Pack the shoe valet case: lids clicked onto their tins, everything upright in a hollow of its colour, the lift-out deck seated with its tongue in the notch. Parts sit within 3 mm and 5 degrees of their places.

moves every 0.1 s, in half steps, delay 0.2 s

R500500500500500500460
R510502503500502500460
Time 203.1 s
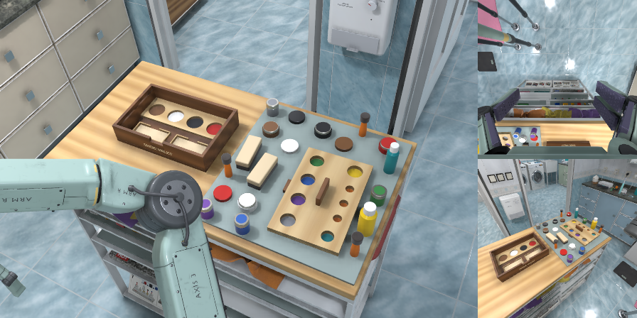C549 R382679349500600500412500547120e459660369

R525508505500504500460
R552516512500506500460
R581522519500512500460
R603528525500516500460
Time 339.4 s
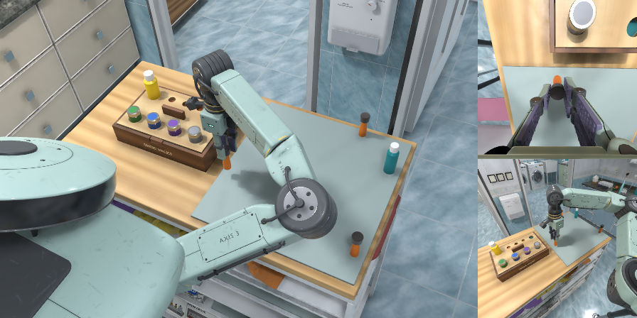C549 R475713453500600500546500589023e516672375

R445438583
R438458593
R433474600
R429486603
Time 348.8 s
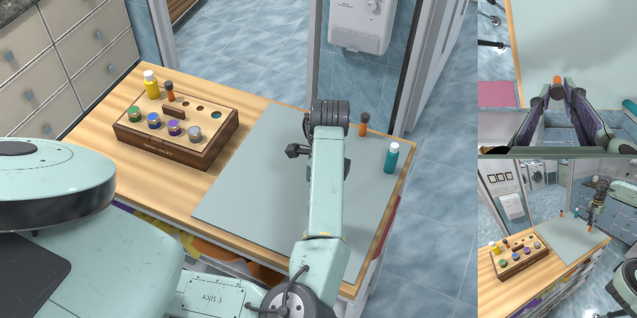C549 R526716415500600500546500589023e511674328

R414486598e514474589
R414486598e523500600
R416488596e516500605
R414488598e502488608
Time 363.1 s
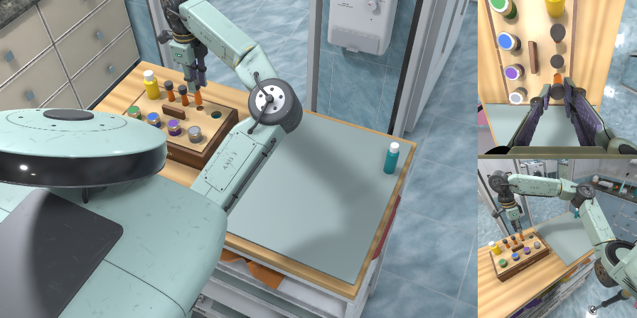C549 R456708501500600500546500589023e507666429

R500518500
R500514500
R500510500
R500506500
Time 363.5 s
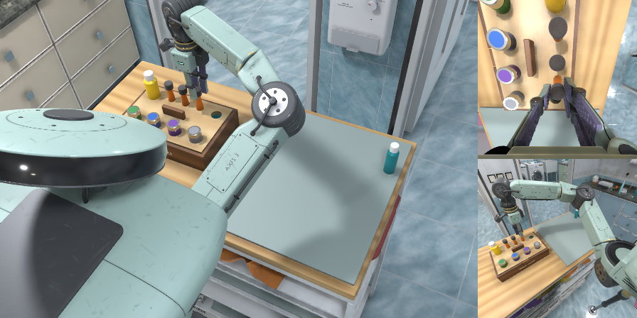C549 R456713501500600500546500589023e508668429

R500504500
hold
hold
R500500500500500500518
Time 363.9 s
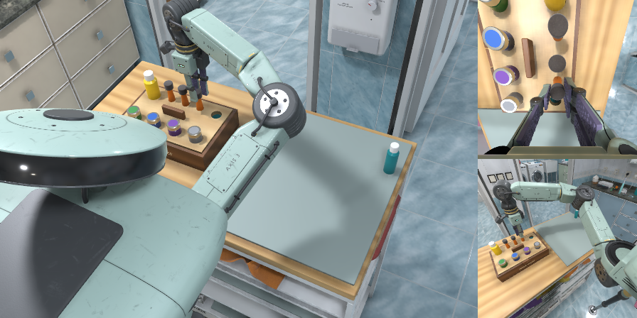C549 R456715501500600500546500589023e509669429

hold
hold
hold
hold
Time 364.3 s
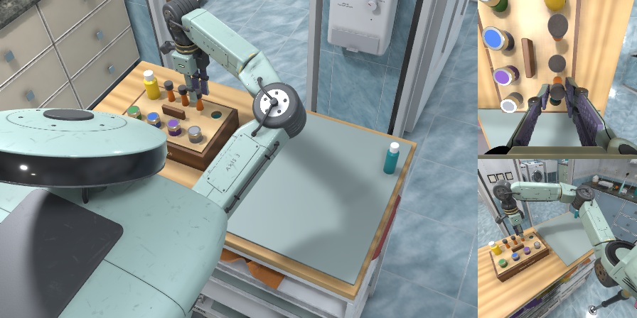C549 R456715501500600500546500589036e509669429

hold
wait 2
R504484498
R513466494
R540450483
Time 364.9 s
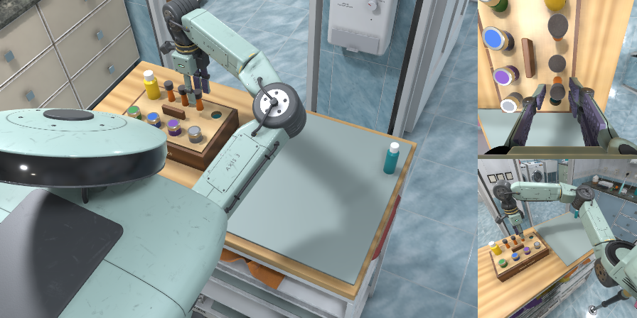C549 R456713501500600500546500589041e509668429

R571444472
R596454461
R611468453
R617484451
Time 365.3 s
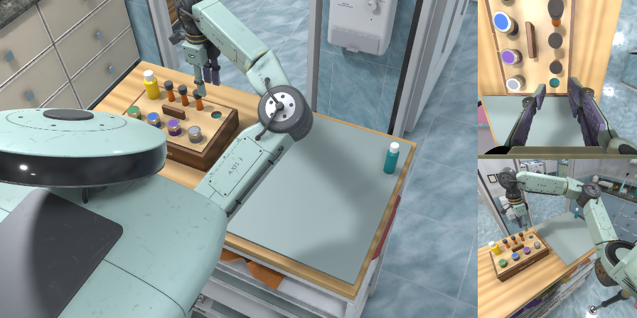C549 R469703495500600501546500589041e514665420

R617492451
R619498450
R617502451
R619506450
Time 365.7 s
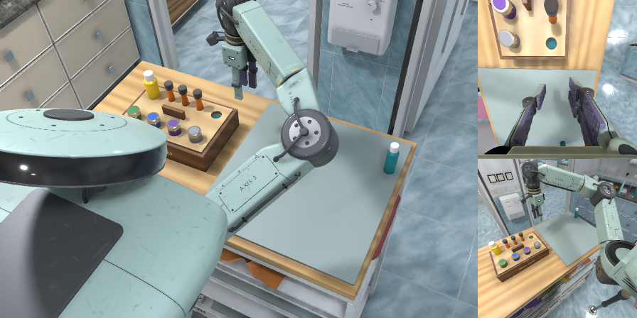C549 R495700485500600501546500589041e524667404

R617506451
R619508450
R619508452
R617508453
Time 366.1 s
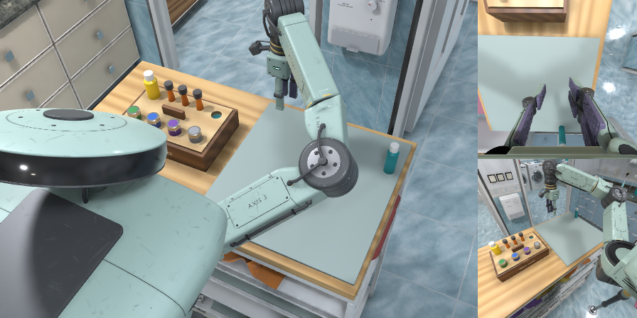C549 R520702474500600501546500589041e530672390

R617508451
R619510450
R615512451
R617514451
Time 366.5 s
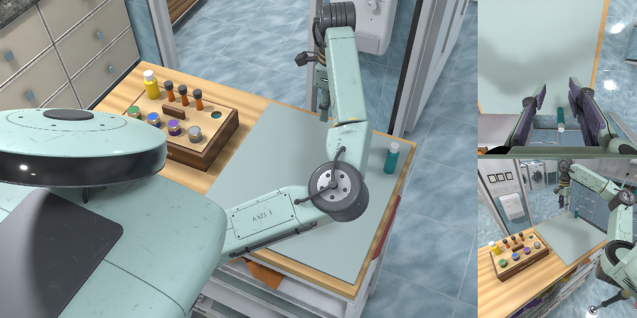C549 R545703463499600500546500589041e533676380

R615516453500502498500
R604520458
R591524464
R562524475
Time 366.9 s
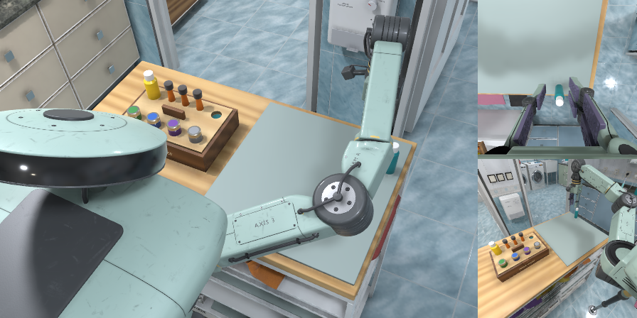C549 R569707453499600500547500589041e534679377

R533522488
R514512498
R504504500
hold
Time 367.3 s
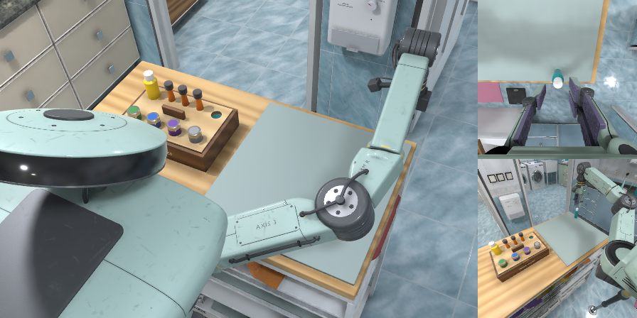C549 R578711449500600500547500589041e535681376

hold
R500518502e497494490
R498540502e498494484
R498554500e502508482
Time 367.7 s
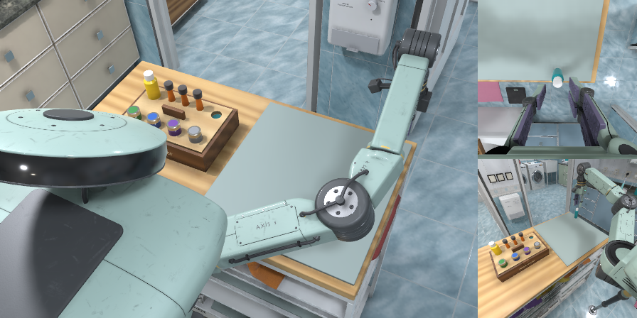C549 R578712450500600500546500589041e535680376

R498556500
R500548500
R500540500
R500528500
